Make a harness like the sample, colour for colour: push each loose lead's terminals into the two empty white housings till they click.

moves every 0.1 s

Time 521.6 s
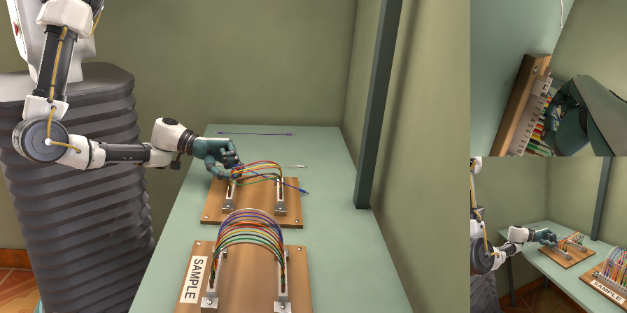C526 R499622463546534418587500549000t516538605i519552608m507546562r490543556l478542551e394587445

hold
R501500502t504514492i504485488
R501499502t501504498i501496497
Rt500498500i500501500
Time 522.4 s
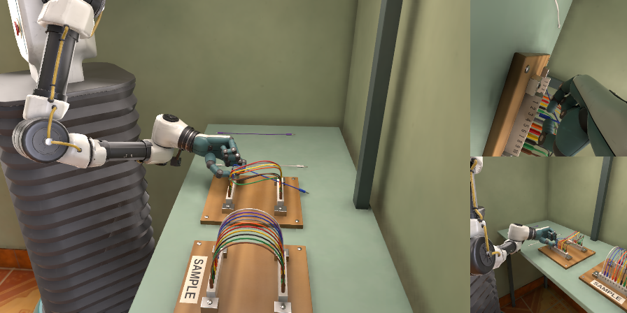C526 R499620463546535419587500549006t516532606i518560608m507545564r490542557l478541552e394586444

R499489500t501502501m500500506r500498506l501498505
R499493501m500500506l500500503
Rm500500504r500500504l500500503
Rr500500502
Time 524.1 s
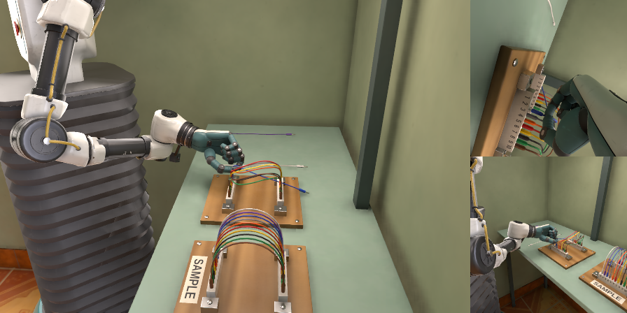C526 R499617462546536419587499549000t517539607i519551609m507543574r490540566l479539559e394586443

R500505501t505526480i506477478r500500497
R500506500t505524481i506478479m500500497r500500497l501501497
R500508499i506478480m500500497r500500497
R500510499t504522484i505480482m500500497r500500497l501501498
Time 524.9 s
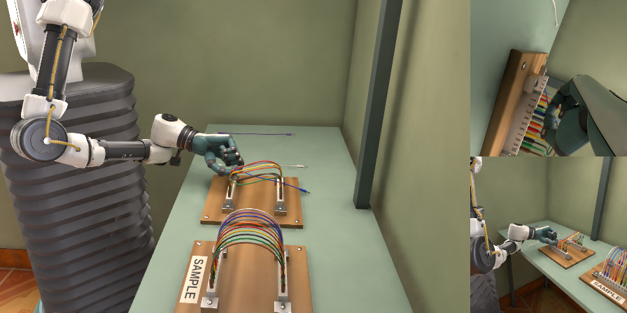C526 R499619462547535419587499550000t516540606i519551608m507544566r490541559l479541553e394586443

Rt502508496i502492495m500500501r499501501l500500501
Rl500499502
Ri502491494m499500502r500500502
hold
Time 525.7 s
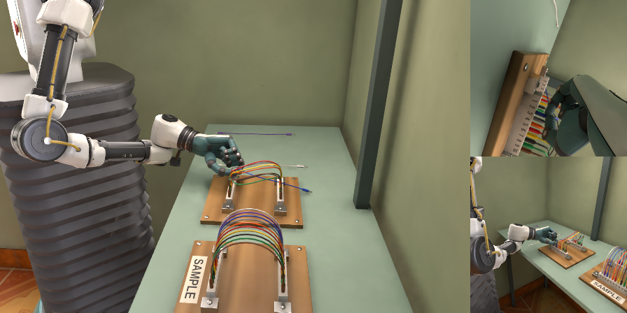C526 R499620463547536419587499550000t515540606i520551608m506544568r490541561l478540555e394586443

R499497500t504499500i500502498m500500502r500500502l500500502
R500494501t503492501i498511500r500498503l500500503
R499492502t503490502i498512500m500500502r500498503
R497491507t502490501m500500502r500500502
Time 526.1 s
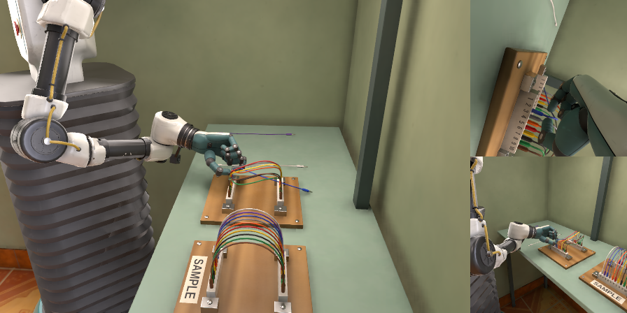C526 R499618463546536419587500549005t517532607i518562608m506543570r490539564l478540558e394586443

R494489513t500496499m500500502r500500502l500500501
R496487518500502500500m500500502r500501501
R500486519501504499500m500500502r500500501
R511489515503508499500t500501500m500500502l501499501
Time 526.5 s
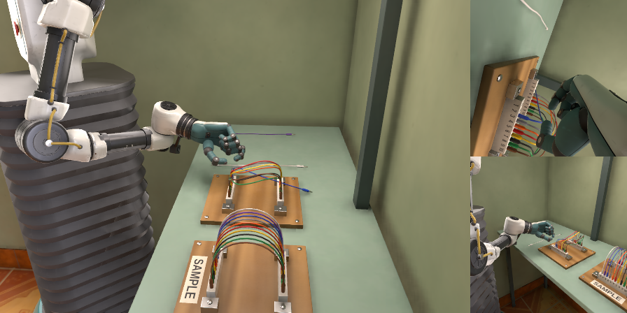C526 R498613469543537418589498546009t517530606i518564608m506543573r490540565l478540559e391589452

R521494509504511499500
R532499504506514499500
R537503501506517499500
R539505499507518500500
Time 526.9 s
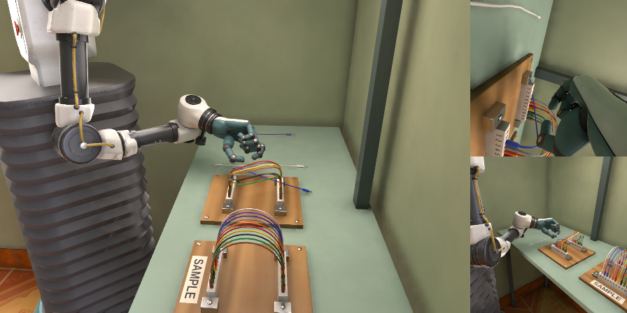C526 R510614470526543414596494526008t517530606i518564608m506543574r490540566l479539559e406595461

R538506498507519501500
R536506497506519501500
R534504497506518502500
R531501497506518503500
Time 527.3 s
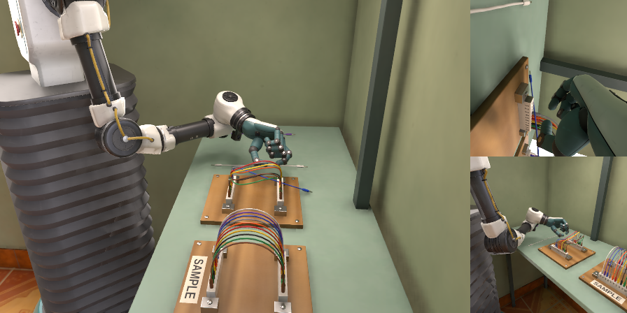C526 R524617468501551414600496499008t517530606i518564608m506543574r490540566l479539559e427596471

R528498497506518503500
R522496498505516502500
R516495498505513502500
R509496499503507501500
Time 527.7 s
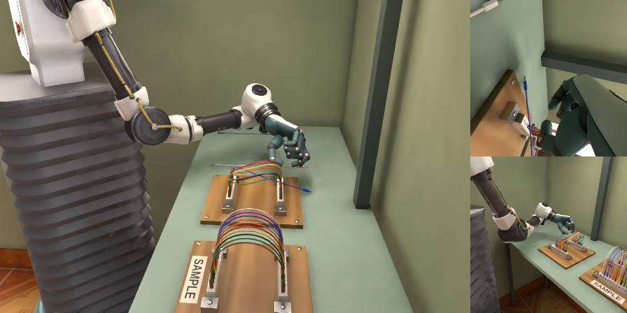C526 R532616467482557420597500478008t517530606i518564608m506543574r490540566l479539559e444592478

hold
hold
R498498501500500500500
hold
hold
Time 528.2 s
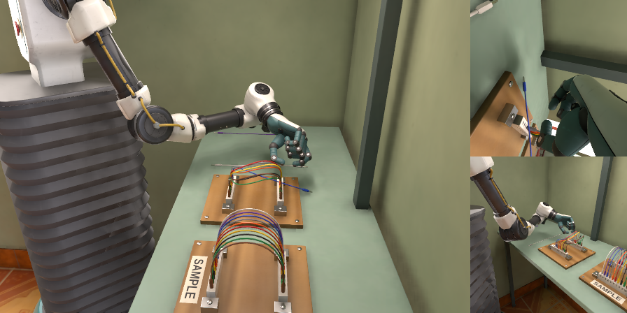C526 R532616467481557420597500477008t517530606i518564608m506543574r490540566l479539559e446592479

hold
R499498500
R498498499
hold
hold
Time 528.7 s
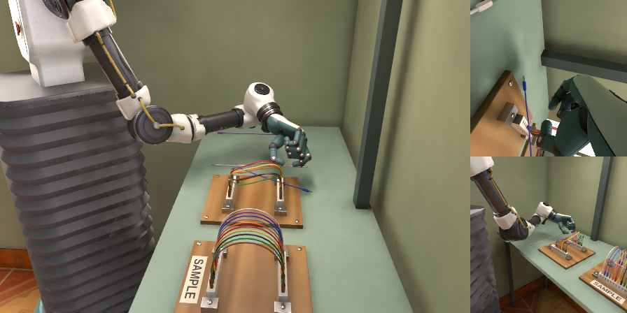C526 R532616467481557420597500477008t517530606i518564608m506543574r490540566l479539559e446592479

hold
R499499498503503496500
R499500494507505493500
R499500492510507490500
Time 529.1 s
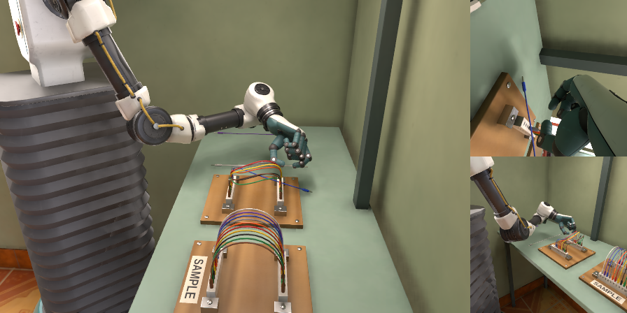C526 R532617466481563425596496472008t517530606i518564608m506543574r490540566l479539559e445592477

R499499491512509488500
R499498491513510488500
R500497492513510488500
R500497494512510488500
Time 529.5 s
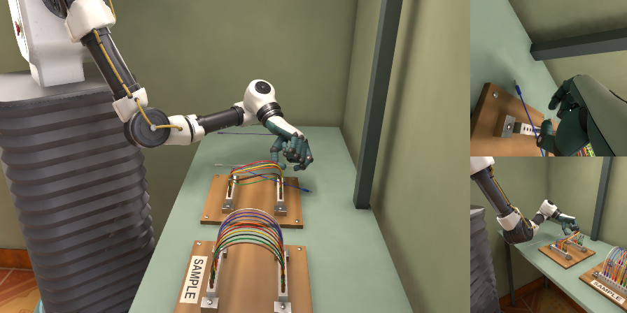C526 R532618463484579440590486458008t517530606i518564608m506543574r490540566l479539559e445591470

R499497494512510488500
R499497495513510489500
R499496495513510489500
R500495497513510489500
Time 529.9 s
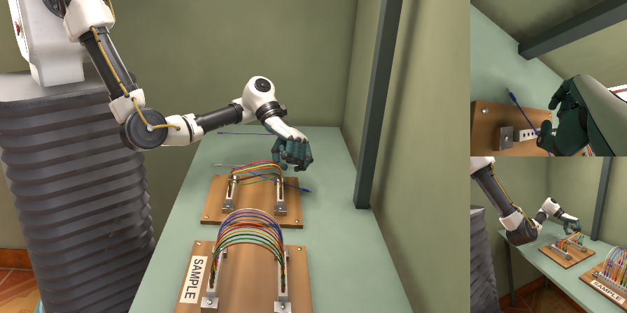C526 R533617461491590457580481443008t517530606i518564608m506543574r490540566l479539559e445589463

R499495497513510490500
R499494498513511490500
R498493499513511490500
R498493500513511490500
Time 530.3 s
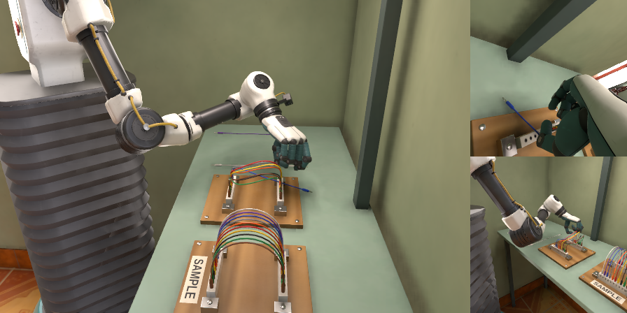C526 R533616461499597476567483428008t517530606i518564608m506543574r490540566l479539559e445587456

R498492500513511491500
R497492501513512492500
R496492503513512492500
R495492504513512493500
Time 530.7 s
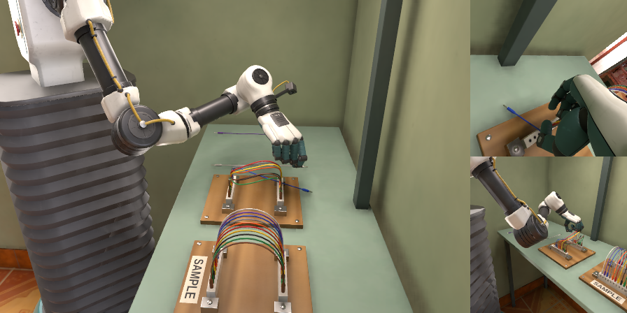C526 R532614462508599494553490416008t517530606i518564608m506543574r490540566l479539559e445584449

R495491504513512493500
R495492503511510495500
R495494503508508496500
R497496503505505498500
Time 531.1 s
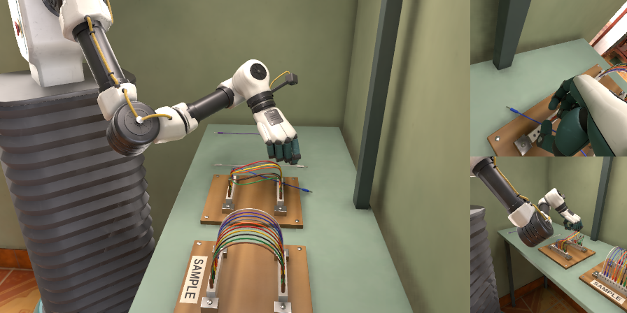C526 R531611464516599506540499409008t517530606i518564608m506543574r490540566l479539559e445580443

hold
R500499501500500500500
hold
hold
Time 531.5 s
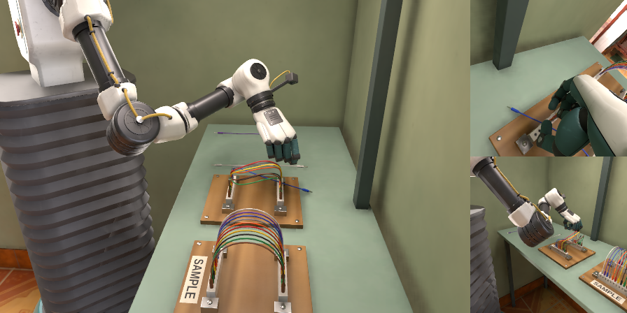C526 R531611464516599507540500408008t517530606i518564608m506543574r490540566l479539559e445580442

R510503496498501503500
R521509492496503507500
R528514492495503512500
R527517496495502515500
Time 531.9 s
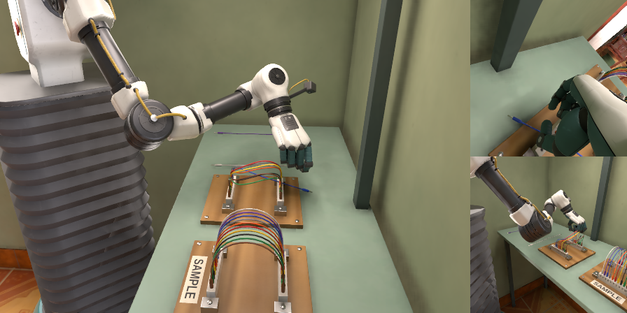C526 R539616461504600502537500407008t517530606i518564608m506543574r490540566l479539559e451581451

R523517502496500516500
R517516507497498515500
R509516509499497513500
R503517509499498510500
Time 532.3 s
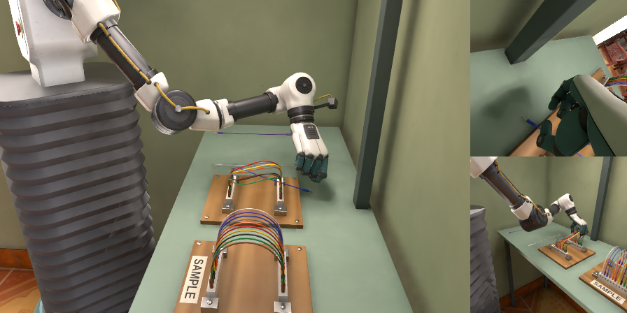C526 R544623463483599499538505408008t517530606i518564608m506543574r490540566l479539559e463580468

R499518506499499505500
R497518503500499502500
R496516501
R496513500
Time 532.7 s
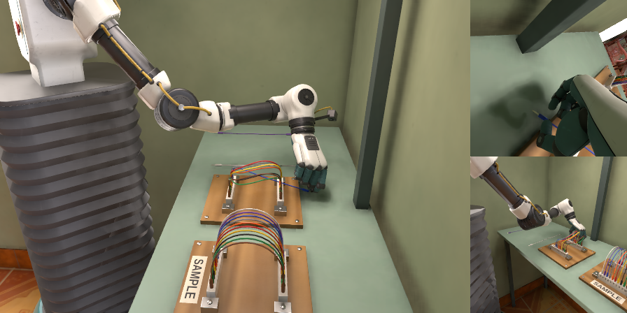C526 R544631464479598498539507408008t517530606i518564608m506543574r490540566l479539559e464580473

R496510500
R497507500
hold
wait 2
Rt500504500i501495500
